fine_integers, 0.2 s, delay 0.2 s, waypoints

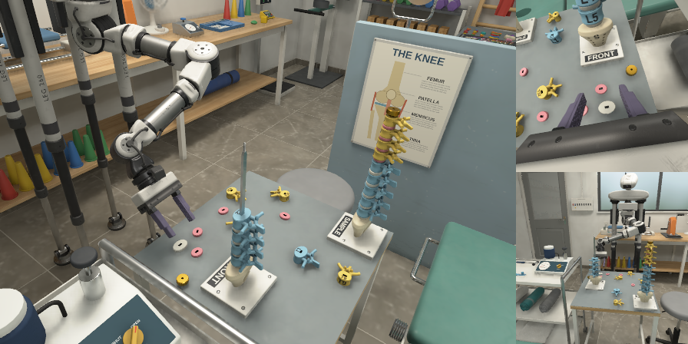R 785 -225 807, 69 3 -73, 4 -100 -1, 61. Base. Camera 1281 -673 1407, -44 70 -56, 83 56 5
78527,-22480,80660,-28973,-587,-11564,6065,0,0,0

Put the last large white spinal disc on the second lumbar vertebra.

77693,-22320,77260,-28938,-746,-11530,6065,101,1,0
